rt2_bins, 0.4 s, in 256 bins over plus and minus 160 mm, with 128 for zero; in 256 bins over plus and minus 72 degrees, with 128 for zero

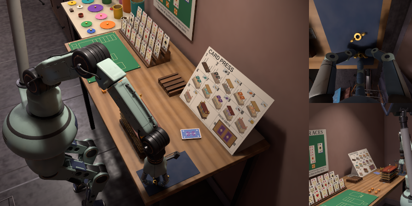R 234 -535 26, 0 1 -100, -52 -86 -1, 28, tips 0 -22 147, 19 11 147, -19 10 146. Base. Camera -50 -1092 1079, 32 63 -71, 89 -45 0

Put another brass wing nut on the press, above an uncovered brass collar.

0 128 128 122 128 128 128 203 128 128 128 128 128 128 128 128 128 128 128 128
